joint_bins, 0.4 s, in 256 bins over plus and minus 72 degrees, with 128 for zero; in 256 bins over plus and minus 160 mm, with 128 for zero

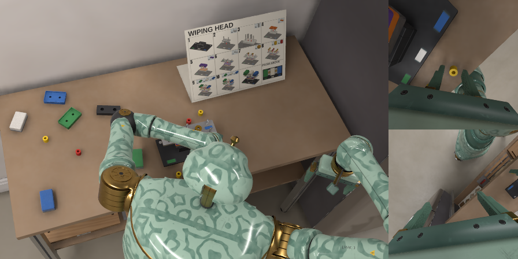R joints 20 134 7 131 163 -91 60, 300 -323 307, 0 0 -100, 0 100 0, 110. L joints 71 23 -85 119 106 -118 -75, 346 49 23, 0 -1 -100, -47 -88 1, 41. Torso joints 322. Base. Camera -357 3 1506, 50 7 -86, 30 -95 9

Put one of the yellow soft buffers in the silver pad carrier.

128 128 128 128 128 128 128 255 127 128 128 127 127 129 127 34 128 128 128 128
